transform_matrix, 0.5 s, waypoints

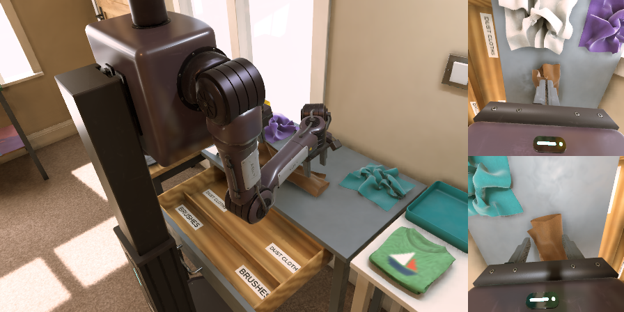R 458 -110 890, 9 0 -100, -100 0 -9, 65. L 418 111 922, 17 0 -99, 99 0 17, 3. Base. Camera -242 -682 1613, 45 67 -59, 78 -61 -10
right matrix: -0.002 -0.996 0.088 0.458 -1.000 0.002 0.002 -0.110 -0.002 -0.088 -0.996 0.890; gripper: 0.065
left matrix: 0.001 0.985 0.171 0.418 1.000 -0.001 -0.002 0.111 -0.001 0.171 -0.985 0.922; gripper: 0.003
base: 0.000 0.000 0.000

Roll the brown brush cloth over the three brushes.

right matrix: -0.002 -0.996 0.089 0.458 -1.000 0.002 0.002 -0.110 -0.002 -0.089 -0.996 0.890
left matrix: 0.002 0.981 0.194 0.423 1.000 -0.001 -0.002 0.108 -0.002 0.194 -0.981 0.929; gripper: 0.004
